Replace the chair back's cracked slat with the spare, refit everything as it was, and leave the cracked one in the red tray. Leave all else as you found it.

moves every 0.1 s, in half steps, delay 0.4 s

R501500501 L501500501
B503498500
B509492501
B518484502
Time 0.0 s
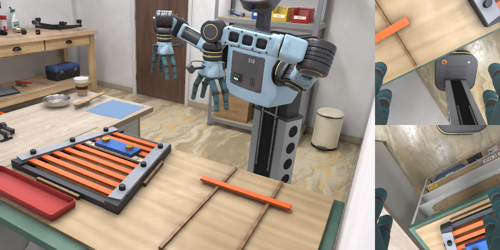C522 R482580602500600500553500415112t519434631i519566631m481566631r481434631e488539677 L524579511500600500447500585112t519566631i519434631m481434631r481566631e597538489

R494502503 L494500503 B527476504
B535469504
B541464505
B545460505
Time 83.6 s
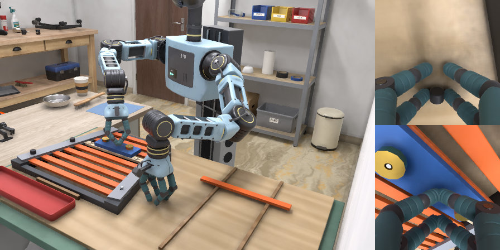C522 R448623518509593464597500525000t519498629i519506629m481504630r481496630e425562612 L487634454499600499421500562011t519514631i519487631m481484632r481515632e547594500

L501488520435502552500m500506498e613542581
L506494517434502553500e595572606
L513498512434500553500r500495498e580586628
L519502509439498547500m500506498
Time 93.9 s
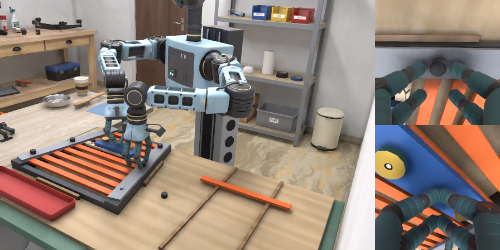C522 R448623518509593464597500525000t519498629i519506629m481504630r481496630e425562612 L469625490500600500469500405027t519522631i519479631m481479631r481522631e545572494

hold
Lt500495500i500504500m500505500r500495500
Lt500495500i500504500m500505500r500495500
Lt500495500i500504500m500505500r500495500
Lt500499500i500504500m500505500r500495500
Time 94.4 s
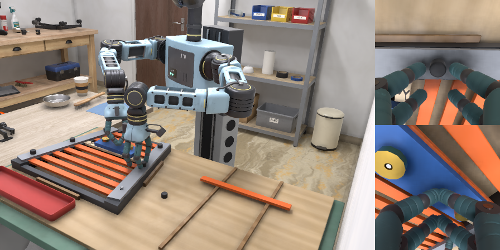C522 R448623518509593464597500525000t519498629i519506629m481504630r481496630e425562612 L469625490500600500469500405024t519520631i519480631m481481631r481520631e545572494

Lt500498499i500501500m500502500r500497500
Lt500493497i500509497m500507497r500492497
Lt500487495i500517493m500515493r500485493
Lt500484493i500523489m500520489r500481489
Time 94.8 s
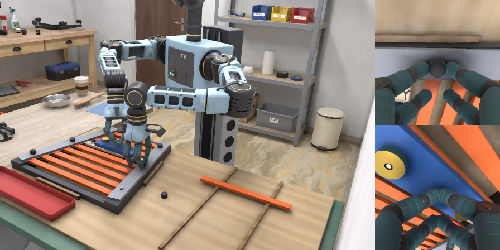C522 R448623518509593464597500525000t519498629i519506629m481504630r481496630e425562612 L469625490500600500469500405016t519515632i519483631m481486631r481514631e545572494

Lm500515492r500485492
Lt500484493i500523489m500514492
Lt500485494
hold
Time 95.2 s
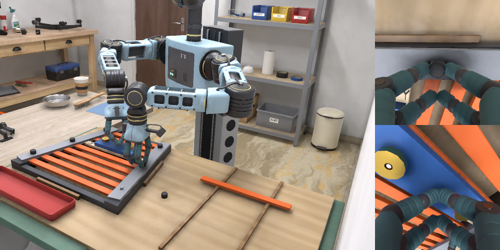C522 R448623518509593464597500525000t519498629i519506629m481504630r481496630e425562612 L469625490500600500469500405013t519514631i519485631m481494628r481506628e545572494

hold
L499498501
L499494501
hold
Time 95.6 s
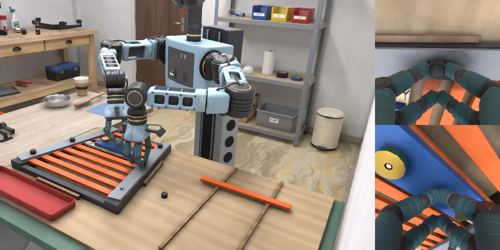C522 R448623518509593464597500525000t519498629i519506629m481504630r481496630e425562612 L469625490500600500469500405013t519514631i519485631m481495628r481505628e545572494

L497494500
hold
L497496500
hold
hold
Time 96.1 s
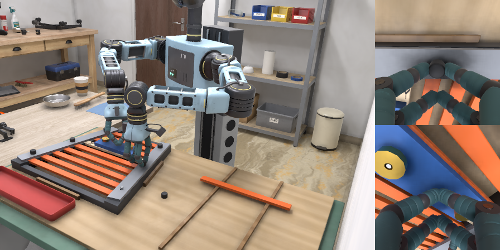C522 R448623518509593464597500525000t519498629i519506629m481504630r481496630e425562612 L469625490500600500469500405013t519513631i519485631m481495628r481505628e545572494

L500500500
hold
hold
Lt500487495i500521490m500513494r500488494
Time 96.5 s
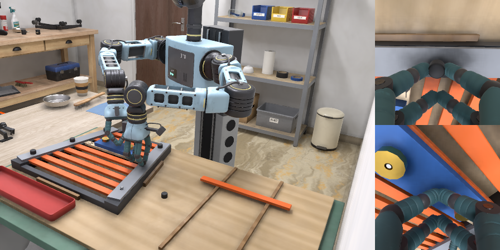C522 R448623518509593464597500525000t519498629i519506629m481504630r481496630e425562612 L469624490500600500469500405012t519513631i519485631m481495628r481505628e545572493

L499492501
L499482501m500512494
L515474492r500489494
L545470479i500520491
L582480462m500511494
L614496448
L616526447
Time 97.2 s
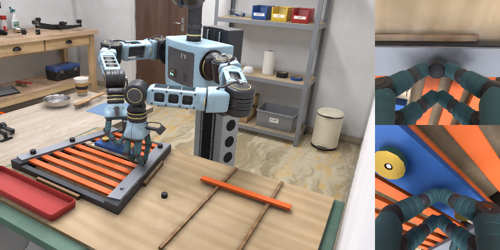C522 R448623518509593464597500525000t519498629i519506629m481504630r481496630e425562612 L469623490500600500469500405013t519513631i519485631m481495628r481506628e545571493

L593560456500500497500
L559576473
L529570486
L511552497
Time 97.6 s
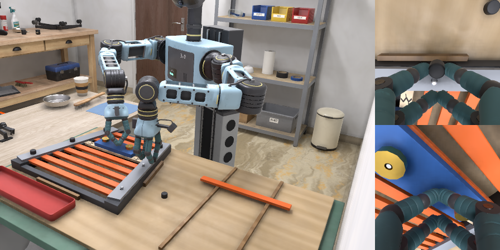C522 R448623518509593464597500525000t519498629i519506629m481504630r481496630e425562612 L480619485499600500469500405013t519513631i519485631m481495628r481506628e555569495

L503536500
L500524500
L499514501
L499508501
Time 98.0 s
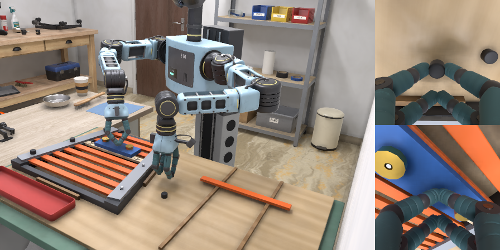C522 R448623518509593464597500525000t519498629i519506629m481504630r481496630e425562612 L492629479500600500469500405013t519513631i519485631m481495628r481506628e565569498

hold
hold
hold
Lt500491497i500516494m500508496r500492496
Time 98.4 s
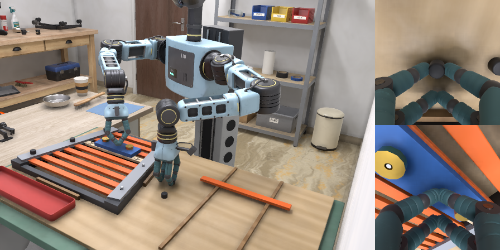C522 R448623518509593464597500525000t519498629i519506629m481504630r481496630e425562612 L493634479501600500469500405013t519513631i519485631m481495628r481506628e565569498

L499502499t500497499i500505498m500503499r500497499
Lt500501500i500499500m500499500r500501500
L499498501t500503500i500497500m500497500r500503500
L499480501t500505500i500495500m500495500r500505500
L497458503t500508500i500493500m500489501r500510501
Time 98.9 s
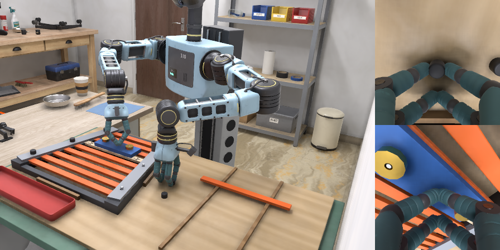C522 R448623518509593464597500525000t519498629i519506629m481504630r481496630e425562612 L493635479501600500469500405013t519514631i519485631m481494628r481506628e565570498

L495428511t500505500i500495500m500489502r500511502
L490412531i500499500m500490502r500509502
L479422569r500506501
L469444606i500501500r500504501
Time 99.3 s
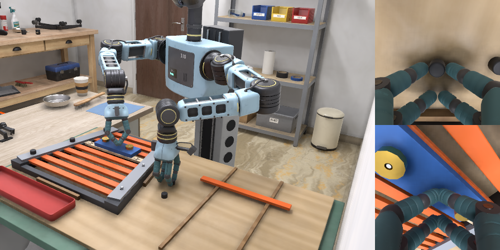C522 R448623518509593464597500525000t519498629i519506629m481504630r481496630e425562612 L493633479501600500469500405021t519518631i519481631m481491629r481510629e565569498

L462470631
L456488646m500499500e457502484
L457498651
L457502649
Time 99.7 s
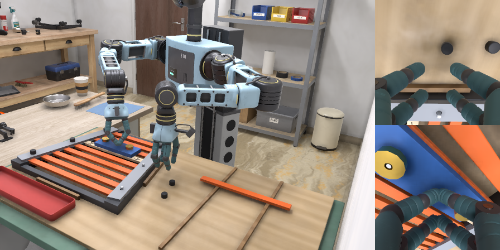C522 R448623518509593464597500525000t519498629i519506629m481504630r481496630e425562612 L490620488500600499469500405027t519522631i519478631m481480631r481520631e565568497

L464506626m500499500
L475512594
L485512557
L492508529
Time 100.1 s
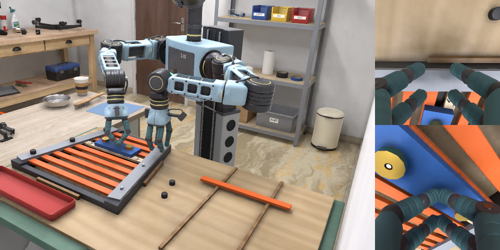C522 R448623518509593464597500525000t519498629i519506629m481504630r481496630e425562612 L484618509501600499469499405027t519522631i519478631m481479631r481521631e559568496

hold
hold
hold
L499500501
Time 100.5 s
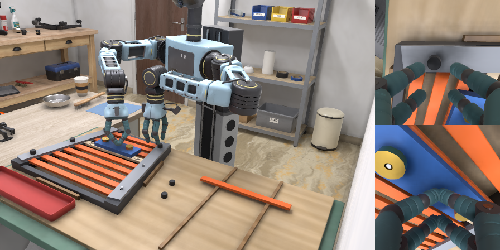C522 R448623518509593464597500525000t519498629i519506629m481504630r481496630e425562612 L480619523501600499469500405027t519522631i519478631m481478631r481521631e549570494

L499504501
L499512501
L499520501501500501500
L500526500
L500524500
L500520500
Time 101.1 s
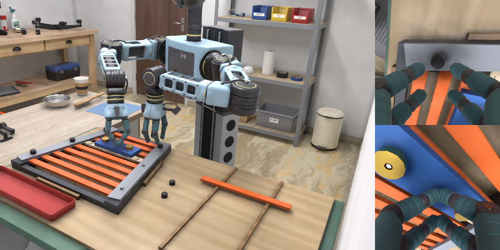C522 R448623518509593464597500525000t519498629i519506629m481504630r481496630e425562612 L480620524501600500469500405027t519522631i519478631m481478631r481521631e549570494

L499514501
hold
L499506501
hold
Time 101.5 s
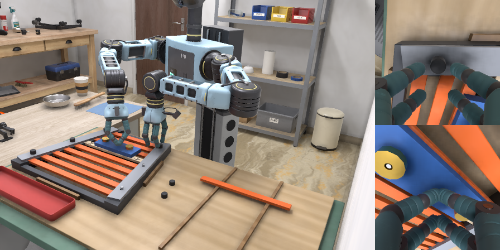C522 R448623518509593464597500525000t519498629i519506629m481504630r481496630e425562612 L480624524500600501469501405027t519522631i519478631m481478631r481521631e549572494

hold
hold
Lt500495500i500505500m500504500r500495500
hold
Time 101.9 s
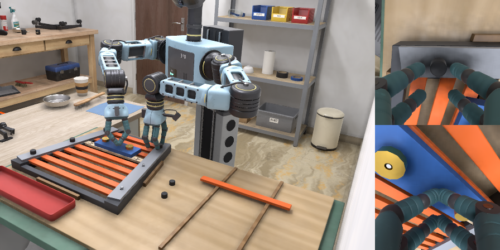C522 R448623518509593464597500525000t519498629i519506629m481504630r481496630e425562612 L480625524500600501469501405027t519522631i519478631m481478631r481521631e549572494

Lt500495500i500505500m500504500r500495500
Lt500495500i500505500m500504500r500495500
Lt500495500i500505500m500504500r500495500
Lt500501500i500502500m500504500r500495500
L500500500t500501500i500500499m500504500r500496500
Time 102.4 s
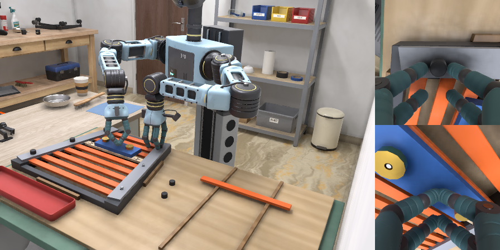C522 R448623518509593464597500525000t519498629i519506629m481504630r481496630e425562612 L480625524500600501469501405020t519518631i519482631m481481631r481518631e549572494

Li500500499m500504500r500497500
Lt500498499i500502499m500501500r500499500
Lt500493498i500511497m500507497r500492497
Lt500488495i500519493m500514493r500485492
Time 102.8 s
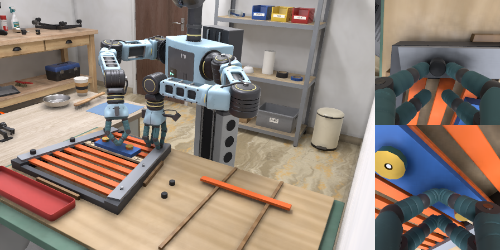C522 R448623518509593464597500525000t519498629i519506629m481504630r481496630e425562612 L480625524500600500469500405017t519517632i519484632m481485631r481512631e549572494

Li500517493m500513494r500486493
Lt500489496r500490495
Lt500489496i500517493m500510496
Lr500490495
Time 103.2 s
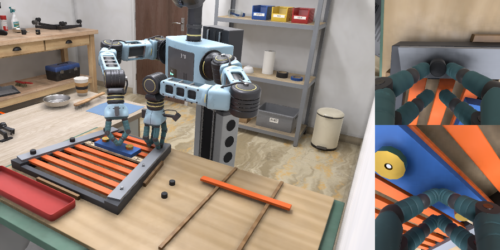C522 R448623518509593464597500525000t519498629i519506629m481504630r481496630e425562612 L480625524500600501469501405014t519516631i519485631m481490630r481508630e549572494

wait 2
L499498501
L499494501
hold
L500494500
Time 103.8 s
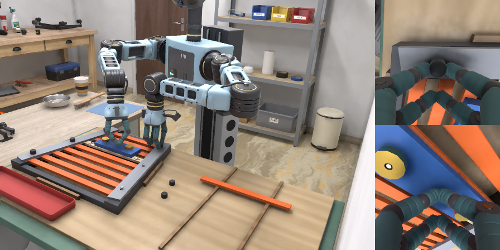C522 R448623518509593464597500525000t519498629i519506629m481504630r481496630e425562612 L480625524500600501469500405012t519515630i519486631m481493629r481505628e549572494

L499496499
hold
hold
L499500501
hold
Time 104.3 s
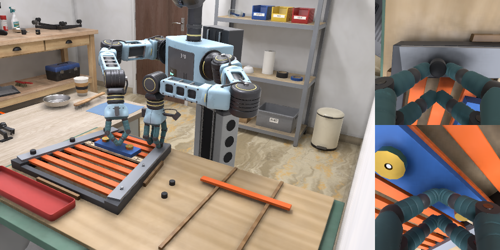C522 R448623518509593464597500525000t519498629i519506629m481504630r481496630e425562612 L480624524500600500469500405012t519515630i519486631m481493629r481505628e549572494

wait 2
R499510501i500453448m500455446r500545446 L500498500
R499496501t500522483i500463469m500464467r500535467 L500496500t500490497m500509496r500491496
R499480501t500493499i500494495m500495494r500505494 L499486501
R499460501t500468502i500528502m500530501r500470501 L501476499
R500430506501500501500t500466503i500532503m500533502r500467502 L516470483i500516493m500508496r500492496
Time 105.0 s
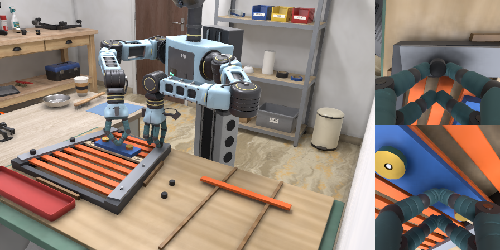C522 R448623518509593464597500525000t519498629i519506629m481504630r481496630e425562612 L480624524500600500469500405012t519515630i519486631m481493629r481505628e549572494

R499408516506500503500i500531503 L536470459
R487396540510500504500 L556480429
R474398566511500502500 L569490406
R458422598514500502500 L576508393
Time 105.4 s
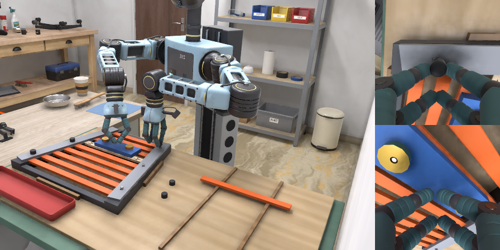C522 R447619518509593464597500525017t519481630i519514629m481514630r481485630e425561612 L479622523500600501469501405013t519515631i519486631m481493629r481505629e549571494

R446450622514500502500 L576526396t500489496i500517493m500509496r500490495
R439472638516498504500 L560550419t500488495i500519491m500511494r500488494
R438482645516498504500 L541568448t500487495i500520491m500512494r500488493
R438486645516500504500 L522570474
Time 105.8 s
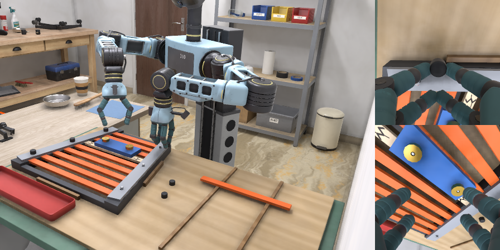C522 R444602527507595470597501525059t519462631i519537631m481537631r481463631e421551618 L490619509500600501469501405013t519515631i519486631m481493629r481505629e565567497

R438486645517500502500 L510558490
R439488646517500502500 L504540498r500488494
R439488646519500504500 L501528501
R439488646519500504500 L502518504
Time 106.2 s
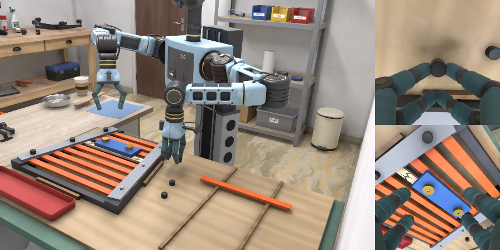C522 R435598546505597476597501525060t519462631i519538631m481537631r481462631e414548631 L497627498500600501469501405012t519515631i519486631m481493628r481504628e573566501

R439488646519500504500e498500616 L500510503
R438486645517500502500e506502616
R438486645517500502500 L500502503
R438488645517500502500
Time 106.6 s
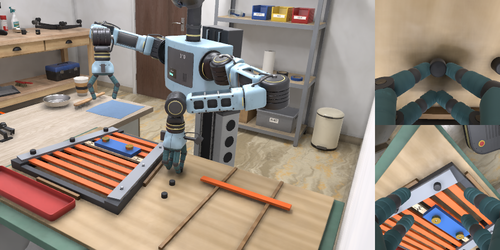C522 R425596569503599484597501525060t519462631i519538631m481537631r481462631e408548651 L498634497500600501469501405012t519515631i519486631m481493628r481505628e574566501

R442488640516500504500
R451490619516500504500
R463492592
R478496556 L501502501500500500500
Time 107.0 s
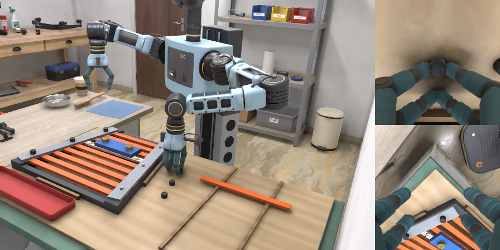C522 R415593593502600492597500525060t519462631i519538631m481537631r481462631e409548671 L498635497500600500469500405012t519515631i519486631m481493628r481505628e573567501

hold
hold
hold
hold
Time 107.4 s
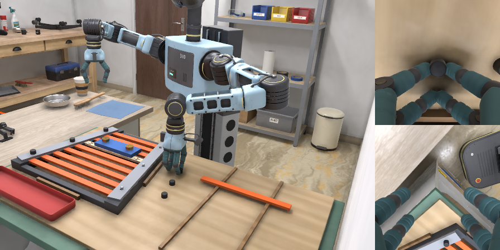C522 R407592611500600498597500525060t519462631i519538631m481537631r481462631e413551686 L498635497500600500469500405012t519515631i519486631m481493628r481505628e573567501

hold
hold
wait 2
R501500499
hold
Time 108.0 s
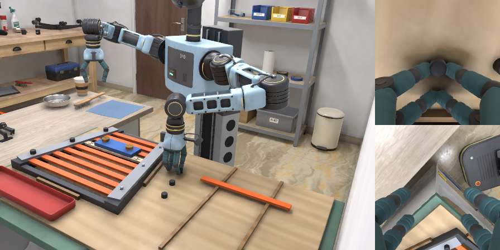C522 R406592614500600500597500525060t519462631i519538631m481537631r481462631e414552688 L498635497500600500469500405012t519515631i519486631m481493628r481505628e573567501

hold
R501500501
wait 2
Lt500494498i500511496m500506497r500494497
L501504501t500499500i500499500m500501500r500501500
L501502501t500502500i500498500m500498500r500502500
L501498501t500505500i500496500m500496500r500504500
L501482501t500512500i500490500m500487501r500514501
L501462501500506500500t500513500i500488500m500486502r500516502
L500450503500536500500t500506500i500492500m500487502r500514502
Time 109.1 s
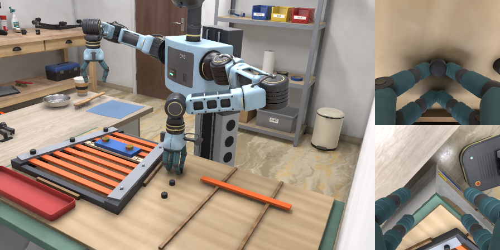C522 R406592613500600500597500525060t519462631i519538631m481537631r481462631e413552688 L498635497500600500469500405013t519515631i519486631m481493629r481505629e573567501

L497448503497574500500i500497500r500509501
L490448505497610500500t500498500
L483448506497630497500m500498500
L473452511497642497500
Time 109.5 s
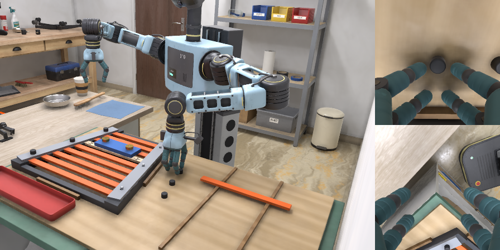C522 R406592613500600500597500525060t519462631i519538631m481537631r481462631e414552688 L498631497500600500467500406035t519527631i519476631m481481630r481518630e574566501

L465460514497646497500m500499500
L458470515498648496500e454506479
L452480518498648496500e445504476
L448488520498648496500
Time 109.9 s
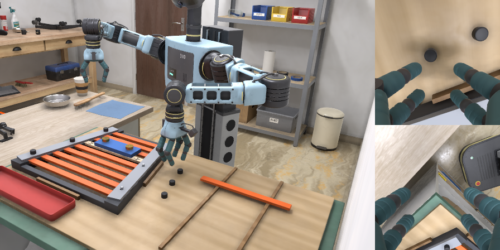C522 R406592613500600500597500525060t519462631i519538631m481537631r481462631e414552688 L497624498500600499426499433035t519526631i519474631m481476631r481524631e573566501

L447494519497648494500
L445496520497646494500
L445498520497646494500
L445498520498646493500
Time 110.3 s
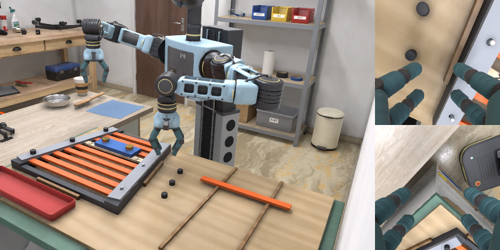C522 R406592613500600500597500525060t519462631i519538631m481537631r481462631e413551688 L490618500501600497401501510035t519525631i519474631m481476631r481525631e566567498

L445498520498648493500
L445498520498648493500e439500492
L447498519498648490500e436500495
L447498519498648490500e436502498
